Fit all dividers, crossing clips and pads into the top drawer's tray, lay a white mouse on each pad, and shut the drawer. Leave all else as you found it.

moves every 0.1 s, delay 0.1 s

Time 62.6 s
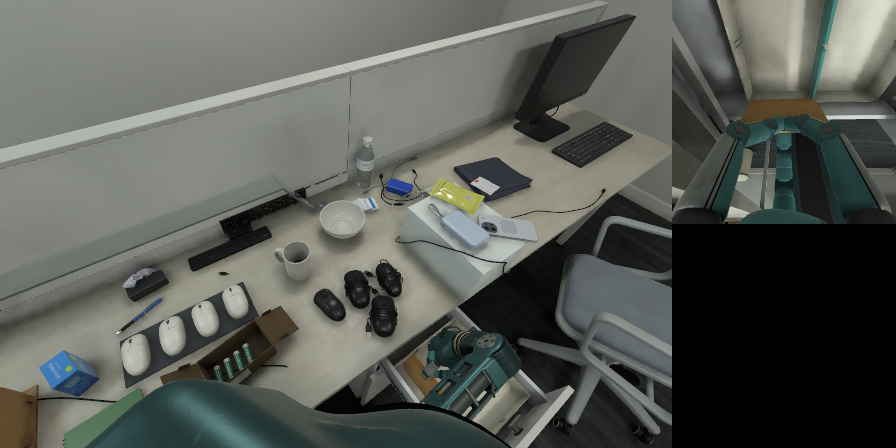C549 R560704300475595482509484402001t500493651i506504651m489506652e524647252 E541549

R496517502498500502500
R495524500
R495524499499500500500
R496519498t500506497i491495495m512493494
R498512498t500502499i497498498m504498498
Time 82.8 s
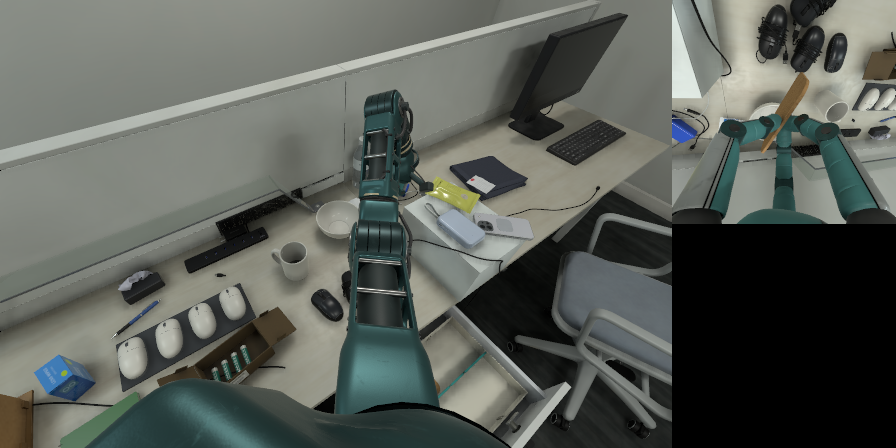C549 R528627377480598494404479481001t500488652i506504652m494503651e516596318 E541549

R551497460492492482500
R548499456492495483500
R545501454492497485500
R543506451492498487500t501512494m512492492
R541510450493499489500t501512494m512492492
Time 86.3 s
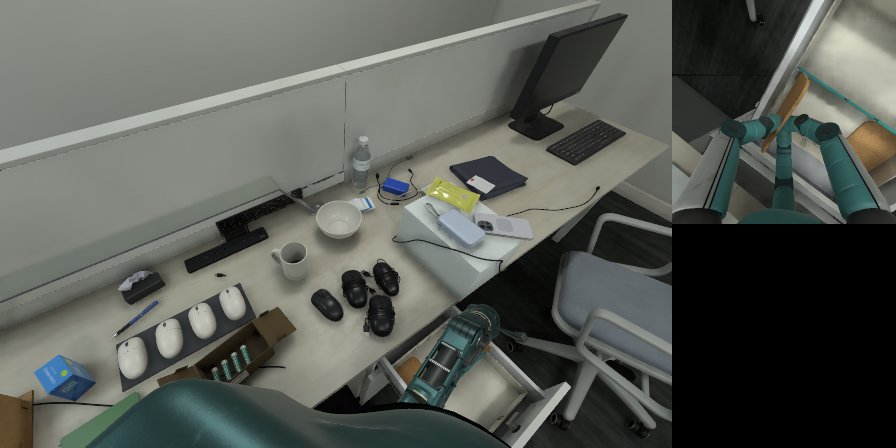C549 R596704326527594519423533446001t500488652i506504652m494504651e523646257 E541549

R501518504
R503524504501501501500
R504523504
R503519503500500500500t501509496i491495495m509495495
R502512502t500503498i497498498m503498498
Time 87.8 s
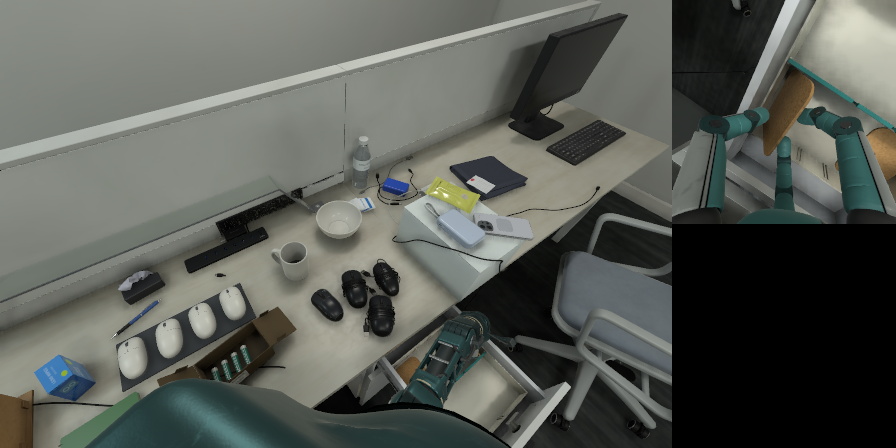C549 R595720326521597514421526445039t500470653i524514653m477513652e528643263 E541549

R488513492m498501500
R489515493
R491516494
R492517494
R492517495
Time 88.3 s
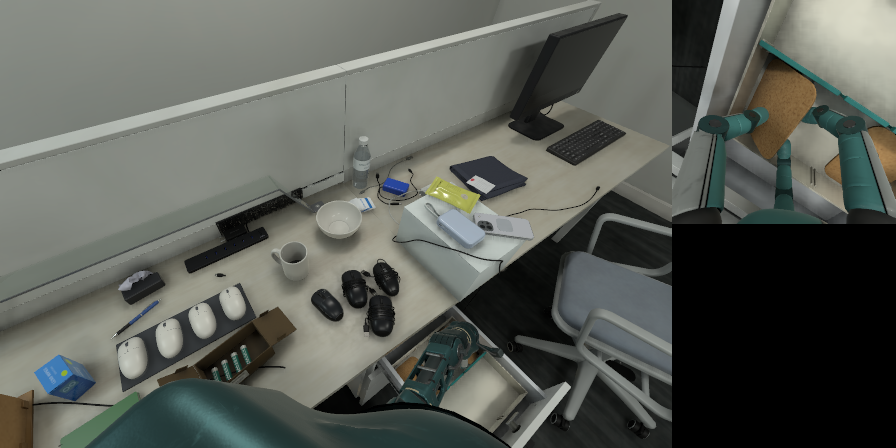C549 R589728322521597514421526445043t500470653i525515653m474515652e525645260 E541549

R492513495
R492509494
R492502494
R493495494500501500500
R496484497
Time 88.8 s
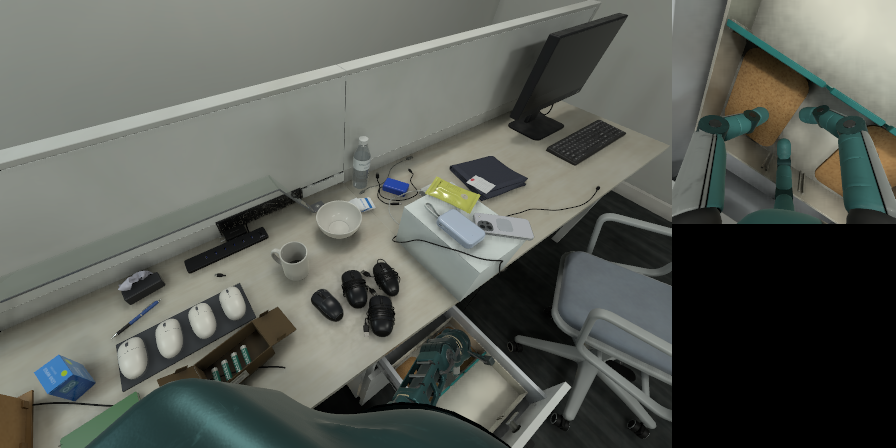C549 R585732319521597514421526445043t500470653i525515653m474515652e523645259 E541549

R498476497t500504500i497498500m502499500
R503470494502502501500t500509500i492496500m507496500
R509468487504504503500t500507500i495497500m505497500
R515466478508507506500t500505498i494496498m506497498
R519465472510508508500t500502500i498499500m502499500
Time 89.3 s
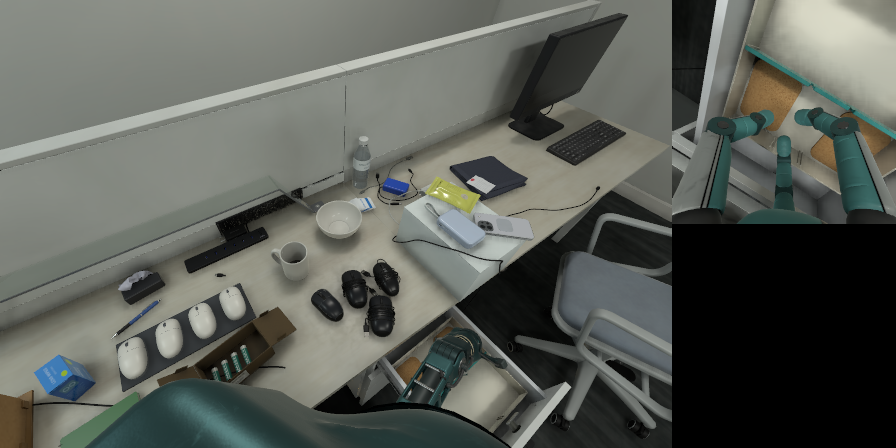C549 R586718315519597518417526450030t500478653i520512653m479512652e517648251 E541549

R518469473510507507500t500504500i496498500m504498500
R514477480507506504500
R507488490504503502500m504498500
R502496498501501501500t500504499i495497498m504498499
R500500500t500501500i499500500m501499500
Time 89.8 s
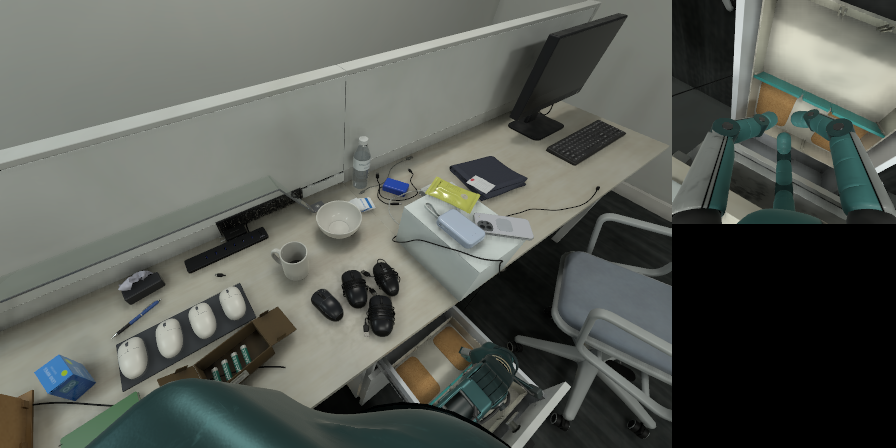C549 R593705305513595530411524462020t500482652i516509652m484509652e515649245 E541549

hold
Rt500498501
B495500500
Rt500499500 B487500500
B477500500
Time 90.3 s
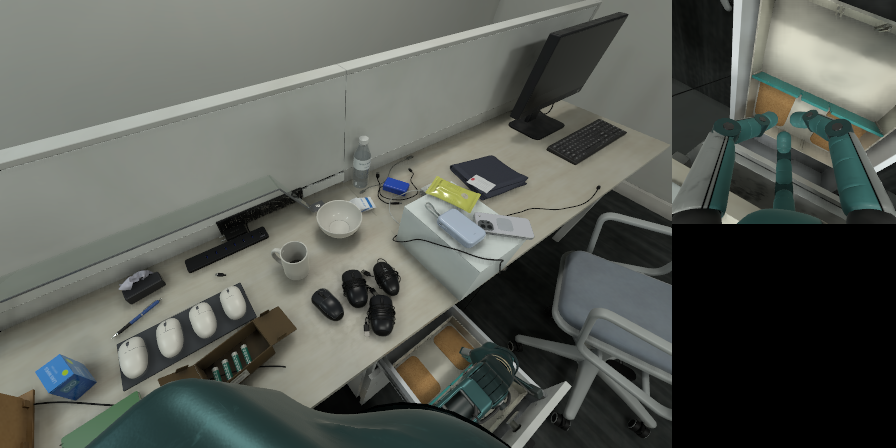C549 R592706304512595529410523462019t500482653i515509652m485509652e514649244 E541549

B467500500
B459500500
B452500500
B445500500
B439500500
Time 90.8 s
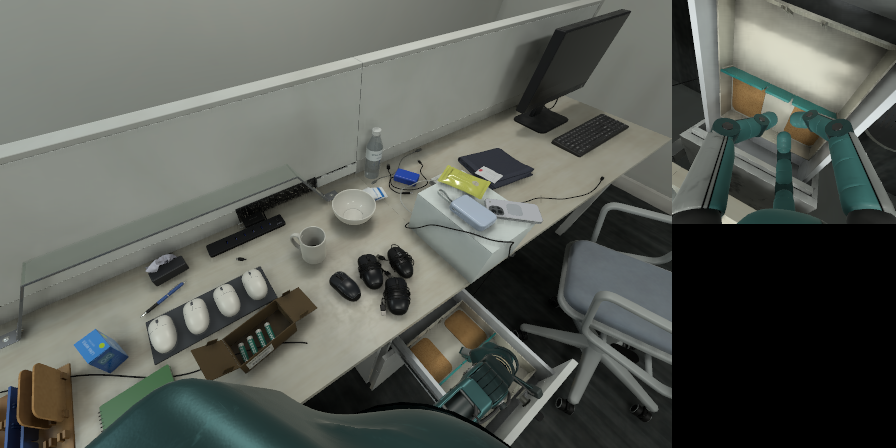C549 R593706305513595529410523462019t500482652i515509652m485509652e515649244 E541549

B435500500
B433500500
B431500501
B431500501
B432500500
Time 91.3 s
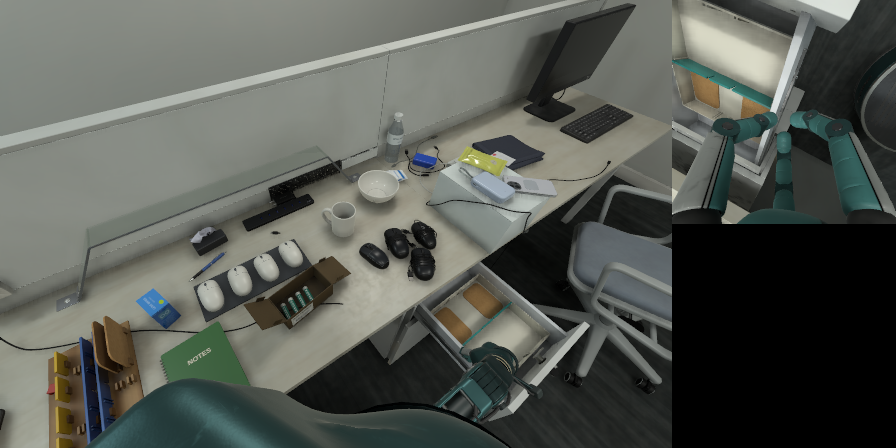C549 R593705305513595529410524462019t500482652i515509652m485509652e518649248 E541549

B435500500
B439500500
B444500500
B450500500
B457500501
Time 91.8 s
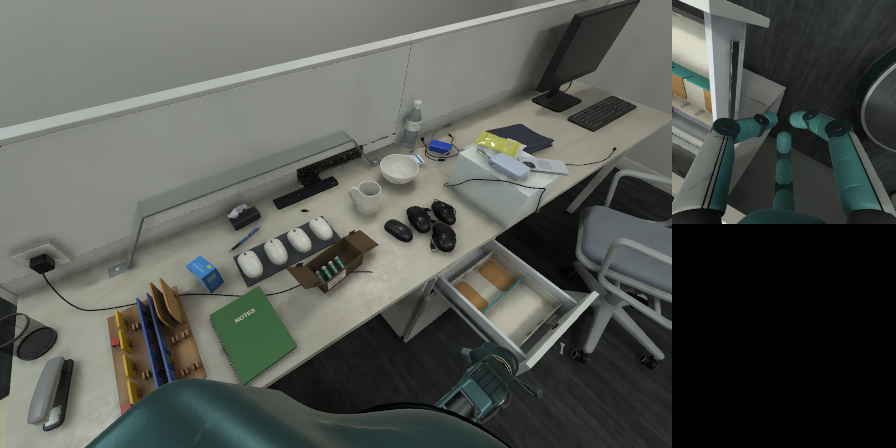C549 R593705305513595529411524462019t500482652i515509652m485509652e516649245 E541549

B466500501
B475500500
B484500500
hold
hold
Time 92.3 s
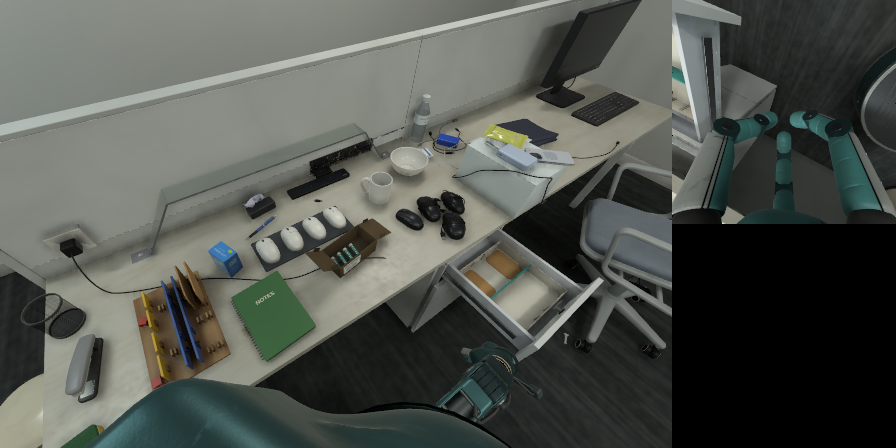C549 R593705305513595529411524462019t500482652i515509652m485509652e516649246 E541549

hold
R500503500 B499500500
R499508499e500509500
R499516499e500518500
R500521500e500522500
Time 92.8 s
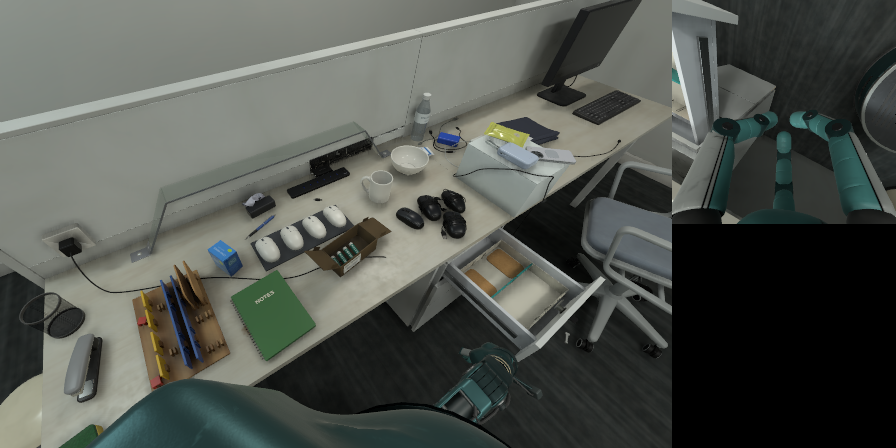C549 R593706305513595529410524462019t500482652i515509652m485509652e515649245 E541549

R501520501e500521500
R501515501e500516500
hold
hold
hold
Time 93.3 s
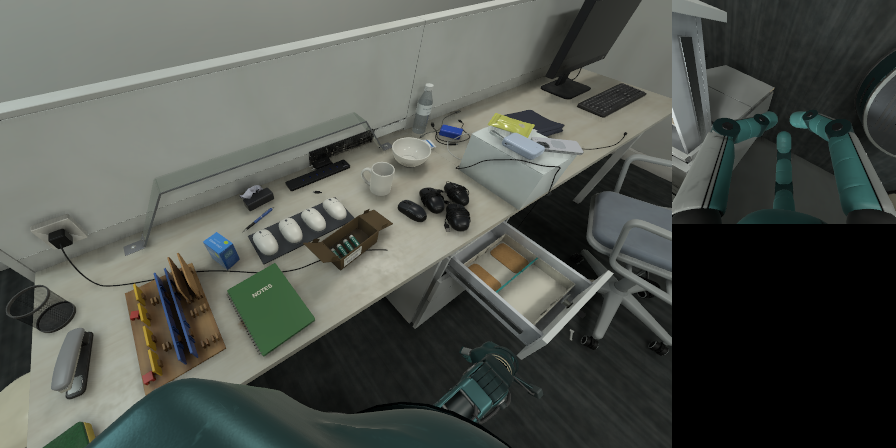C549 R593705305513595529410524462019t500482652i515509652m485509652e515649245 E541549

hold
R499499502
R493491509498497501500
R485481518497493503500
R476469528495490505500
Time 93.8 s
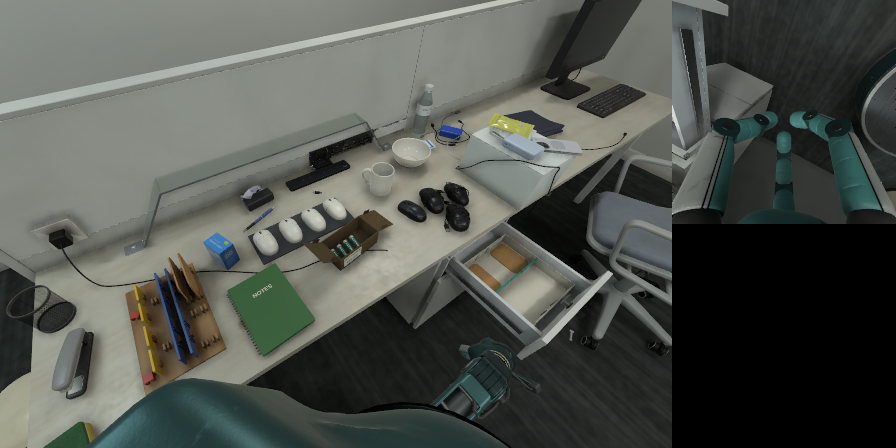C549 R591703307511596528411522459019t500482652i515509652m485509652e515649245 E541549

R468459534494488507500
R466452535494487509500
R466449532495487511500
R466447529495487513500
R466446527496486514500
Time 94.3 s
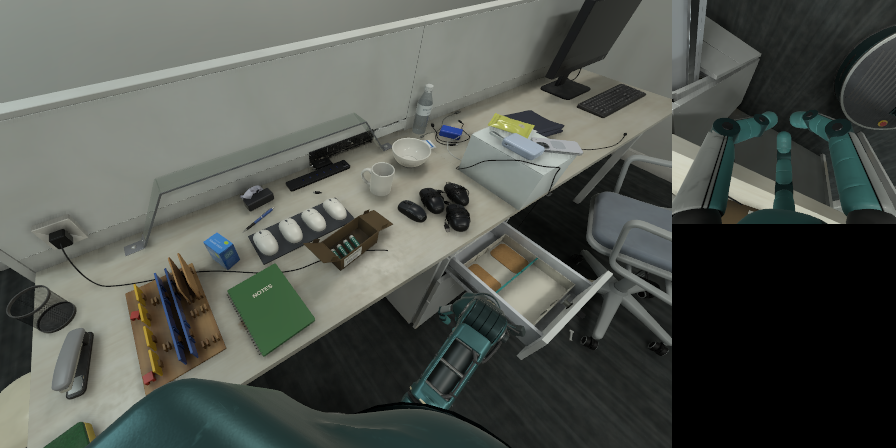C549 R571676326489598517422502437019t500482652i515509652m485509652e524645259 E541549

R464446525496484513500
R462448524496482512500
R459452525495482512500
R454456526495482511500
R448465528495483509500
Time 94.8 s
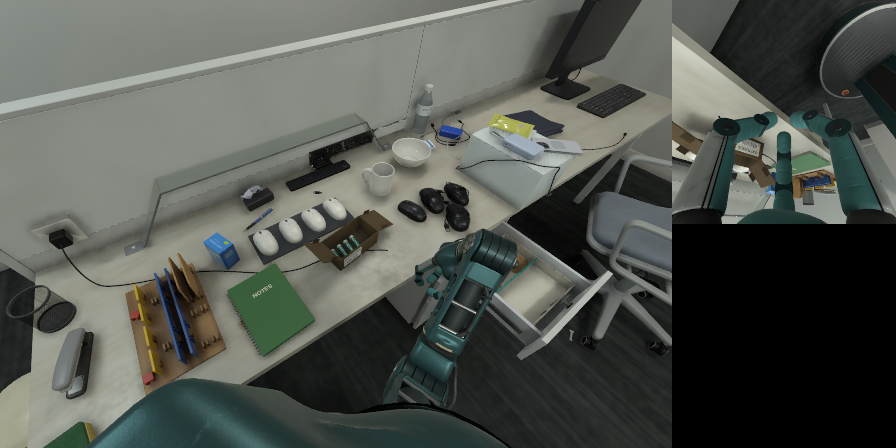C549 R552652337467594504444484419019t500482652i515509652m485509652e532637275 E541549

R444474528494485507500
R440482528493488506500
R437489526493491504500
R435496522493493502500
R433500518493494501500
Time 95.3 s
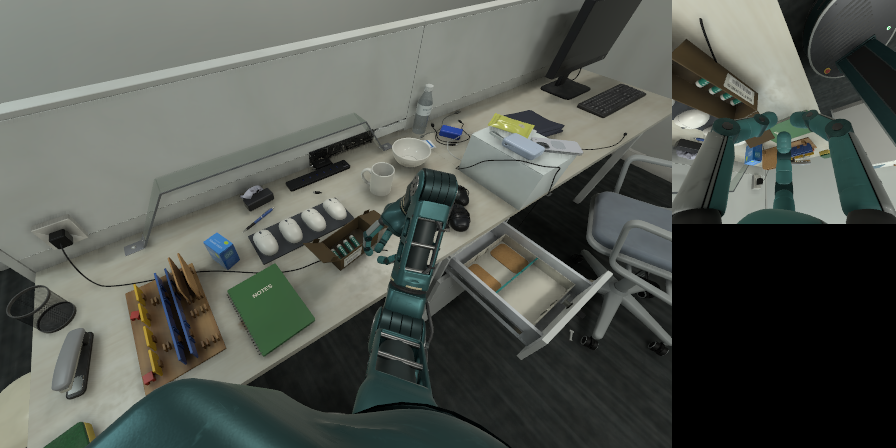C549 R520641351459590484466469411019t500482652i515509652m485509652e525627294 E541549

R432501513493495499500
R432501510494495496500
R431500506495495494500
R430497502497495493500
R430494499499494493500
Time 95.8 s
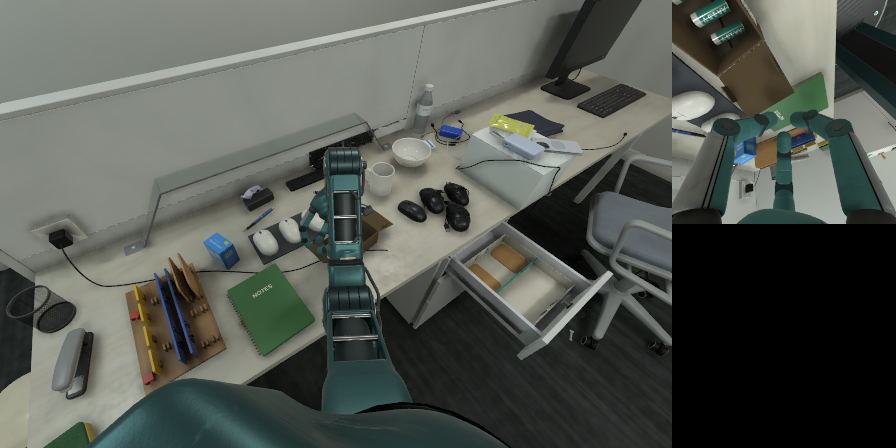C549 R483641356467589469473460413019t500482652i515509652m485509652e504620303 E541549

R431493497501493493500
R432491495504492492500
R431490494506492493500
R431490492508491494500
R431491491510490494500
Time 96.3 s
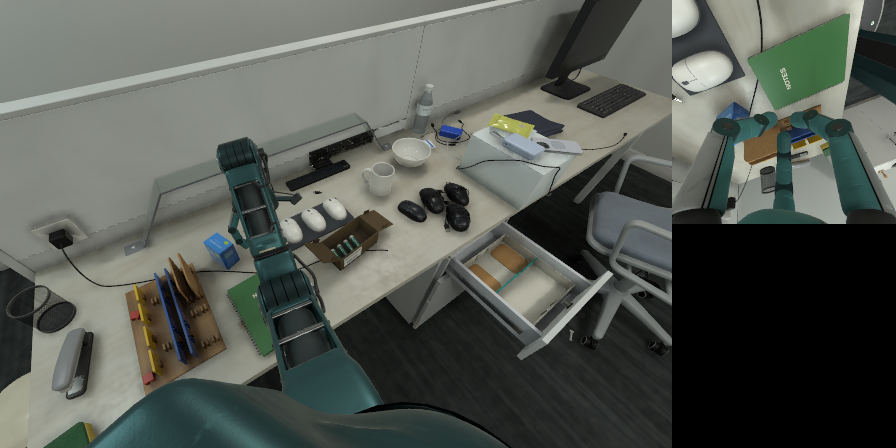C549 R445637354485594471481468407019t500482652i515509652m485509652e478612304 E541549

R432492490511490495500
R432493489512490496500
R432496488514489496500
R436499488514489497500
R450506490511490498500
